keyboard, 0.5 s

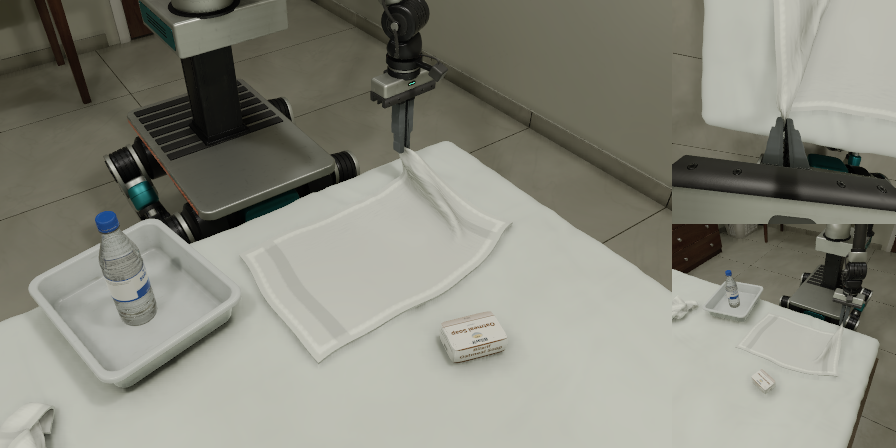R 113 726 1106, 1 100 -1, -82 0 -58, 4. Camera 1304, -2 65 76, 100 3 0

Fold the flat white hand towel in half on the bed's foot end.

> a98 r24 s39 k1 l1 x4
